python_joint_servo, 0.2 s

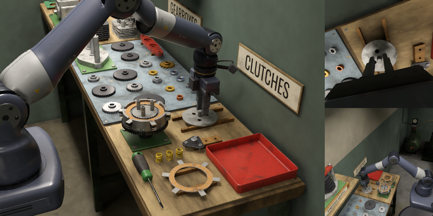R joints -12 62 55 0 64 13, 640 119 42, -1 0 -100, -2 -100 0, 25. Torso joints 478. Base. Camera 83 -880 715, 33 79 -51, 92 -39 0
arm.servo_j([-0.203, 1.076, 0.961, -0.002, 1.113, 0.227])
arm.gripper.move(0.025)
torso.move(0.478)
base.move(0.000, 0.000, 0.000)

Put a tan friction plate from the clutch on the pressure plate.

arm.servo_j([-0.203, 1.028, 0.963, -0.002, 1.160, 0.279])
